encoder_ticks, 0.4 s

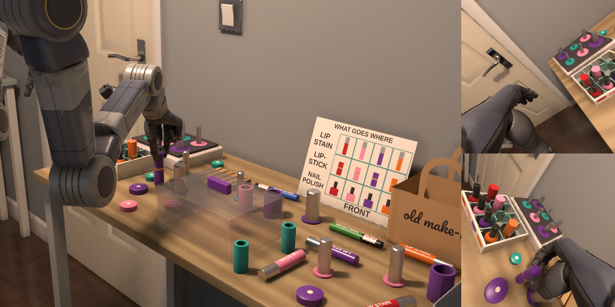R joints -6 12 -23 100 5 -73 -1, 455 -6 86, 1 0 -100, 86 51 0, 17, tips 15 32 124, 24 64 125, 6 63 125, -10 41 63, -21 39 57. L joints 28 17 18 119 22 -107 -35, 382 379 192, 0 0 -100, -100 0 0, 96, tips 15 12 123, 21 -106 124, 4 -106 125, -13 -107 122, -28 -104 102. Torso joints 647. Base. Camera -341 -1016 539, 68 65 -33, 70 -72 2
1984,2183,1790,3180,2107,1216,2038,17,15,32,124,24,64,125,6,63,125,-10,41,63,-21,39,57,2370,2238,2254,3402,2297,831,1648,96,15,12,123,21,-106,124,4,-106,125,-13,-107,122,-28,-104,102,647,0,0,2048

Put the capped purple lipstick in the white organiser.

2007,2228,1755,3224,2121,1136,2064,2,16,41,121,23,58,123,6,58,123,-10,41,59,-21,40,55,2370,2238,2254,3402,2297,831,1648,96,15,12,123,21,-106,124,4,-106,125,-13,-107,122,-28,-104,102,647,0,0,2048
